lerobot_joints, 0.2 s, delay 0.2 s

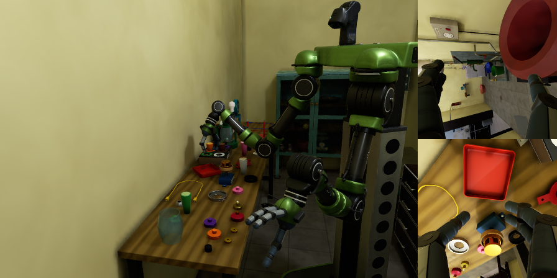R joints 37 24 108 37 -108 134, 518 -476 159, 0 -1 -100, -89 -46 0, 54, tips 0 -36 146, 12 35 147, -12 35 147. L joints 30 14 122 0 -105 0, 586 511 231, 81 47 -33, -29 -17 -94, 126, tips 0 75 145, 12 -74 147, -12 -74 147. Torso joints 566. Base. Camera 815 1122 690, -17 -94 -28, -98 19 -5
{"right_j1.pos": 37.4, "right_j2.pos": 24.5, "right_j3.pos": 107.7, "right_j4.pos": 37.4, "right_j5.pos": -108.0, "right_j6.pos": 134.5, "right_grip.pos": 43, "right_thumb_x.pos": 0.0, "right_thumb_y.pos": -36.3, "right_thumb_z.pos": 145.5, "right_index_x.pos": 11.5, "right_index_y.pos": 35.0, "right_index_z.pos": 146.6, "right_middle_x.pos": -11.5, "right_middle_y.pos": 35.4, "right_middle_z.pos": 146.7, "left_j1.pos": 29.9, "left_j2.pos": 14.2, "left_j3.pos": 121.7, "left_j4.pos": -0.2, "left_j5.pos": -105.3, "left_j6.pos": 0.2, "left_grip.pos": 100, "left_thumb_x.pos": 0.0, "left_thumb_y.pos": 75.2, "left_thumb_z.pos": 145.4, "left_index_x.pos": 11.5, "left_index_y.pos": -74.1, "left_index_z.pos": 146.5, "left_middle_x.pos": -11.5, "left_middle_y.pos": -74.1, "left_middle_z.pos": 146.5, "t1.pos": 565.8, "forward.pos": 0.0, "left.pos": 0.0, "turn_left.pos": 0.0}

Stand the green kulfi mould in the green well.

{"right_j1.pos": 23.7, "right_j2.pos": 24.4, "right_j3.pos": 106.4, "right_j4.pos": 35.5, "right_j5.pos": -105.0, "right_j6.pos": 136.6, "right_grip.pos": 43, "right_thumb_x.pos": 0.0, "right_thumb_y.pos": -36.1, "right_thumb_z.pos": 145.5, "right_index_x.pos": 11.5, "right_index_y.pos": 35.3, "right_index_z.pos": 146.7, "right_middle_x.pos": -11.5, "right_middle_y.pos": 35.0, "right_middle_z.pos": 146.7, "left_j1.pos": 29.9, "left_j2.pos": 14.2, "left_j3.pos": 121.7, "left_j4.pos": -0.1, "left_j5.pos": -105.3, "left_j6.pos": 0.1, "left_grip.pos": 100, "left_thumb_x.pos": 0.0, "left_thumb_y.pos": 75.2, "left_thumb_z.pos": 145.4, "left_index_x.pos": 11.5, "left_index_y.pos": -74.1, "left_index_z.pos": 146.5, "left_middle_x.pos": -11.5, "left_middle_y.pos": -74.1, "left_middle_z.pos": 146.5, "t1.pos": 565.8, "forward.pos": -0.1, "left.pos": -0.1, "turn_left.pos": 0.0}
